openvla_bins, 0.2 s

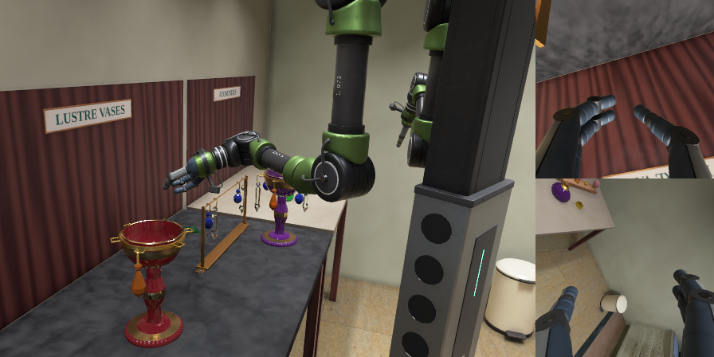R 539 -199 1637, 18 26 95, 45 -88 15, 126, tips 0 -75 146, 12 74 147, -12 74 147. L -261 20 1160, -80 48 37, -45 -7 -89, 24, tips 0 21 145, 12 -20 147, -12 -20 147. Base. Camera 1395, 6 -96 -27

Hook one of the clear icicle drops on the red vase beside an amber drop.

128 128 128 128 128 128 255 128 128 128 128 128 128 128 128 128 162 133 144 138 123 109 49 128 128 128 128 128 128 128 128 128 128 128 128
